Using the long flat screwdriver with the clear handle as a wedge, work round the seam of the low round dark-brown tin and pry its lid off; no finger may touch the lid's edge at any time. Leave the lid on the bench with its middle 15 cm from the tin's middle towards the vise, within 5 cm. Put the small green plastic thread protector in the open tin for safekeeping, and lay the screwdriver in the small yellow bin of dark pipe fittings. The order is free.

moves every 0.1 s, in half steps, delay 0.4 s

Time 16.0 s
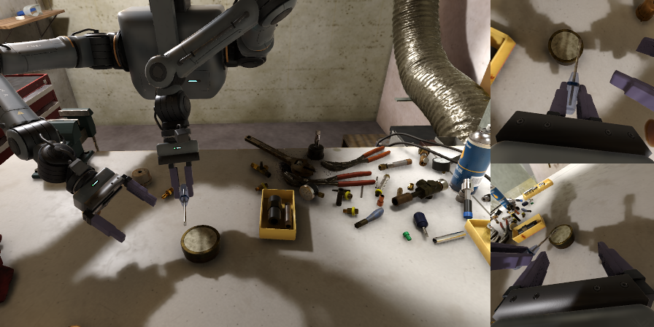C533 R442621373582548470459514410094e335554443 L461625396509586449401500483021e514522439

R505504503496492500500 L496502500
L498500499
R500500500500500500500
hold
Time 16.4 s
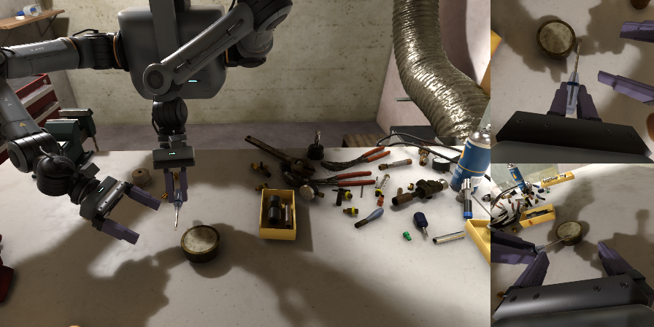C533 R446624375587546482479501402094e339556440 L457628397506586449401500488021e512524438

hold
hold
L502510501
L504522502e491508495
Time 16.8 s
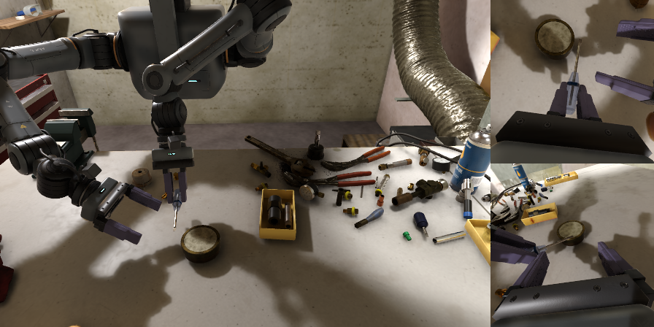C533 R446625376588545484482500402094e340557439 L457628397506586449401500488021e511525437

L503536504
L503542504
L506536501
L509524500
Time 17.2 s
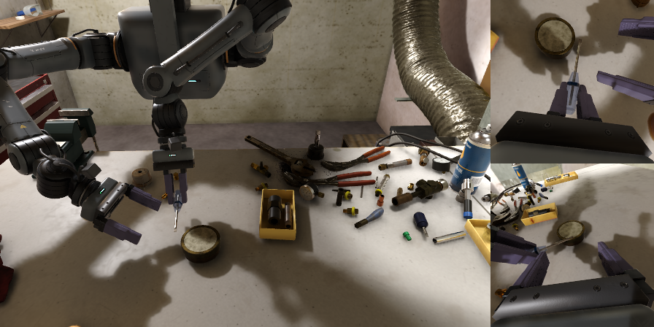C533 R446625376588545484482500402094e340557439 L457630397506586449401500488021e511525437

L509512500
L509502500
L510498498
L510494498
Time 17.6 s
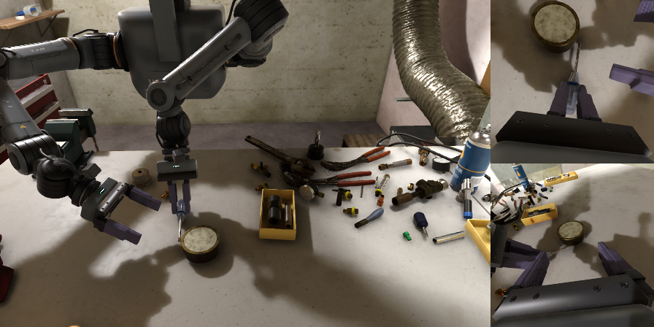C533 R446625376588545484482500402094e340557439 L458638397506586449401500488021e510530435

L512486499
L513476497
L513470496498500499500
L515468497
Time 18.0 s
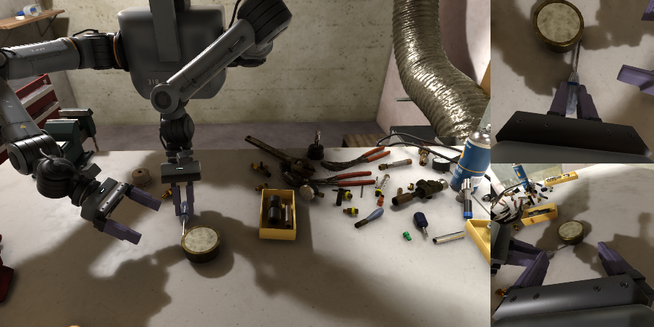C533 R446625376588545484482500402094e340557439 L460639397506586449401500489021e512531434

L517470498
L521468495e522476518
L525470495e524478519
L524474497e528484516
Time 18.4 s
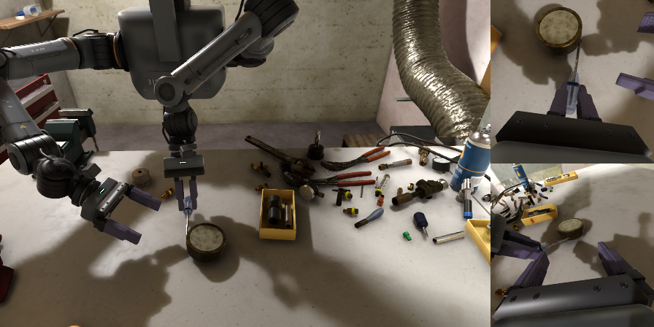C533 R446625376588545484482500402094e340557439 L463634397506586448401500489021e515528436

L522480496e525490513
L518486496e520492510
L510494498
hold
